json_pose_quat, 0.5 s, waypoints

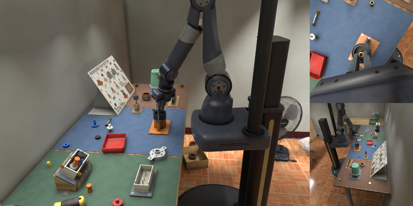R 321 -105 118, 20 -29 -94, -82 -57 0, 15. Base. Camera 344 1082 668, 0 -92 -40, -100 2 -5
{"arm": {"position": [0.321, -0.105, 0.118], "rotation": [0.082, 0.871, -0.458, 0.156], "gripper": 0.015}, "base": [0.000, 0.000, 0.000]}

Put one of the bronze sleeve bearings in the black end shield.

{"arm": {"gripper": 0.000}}
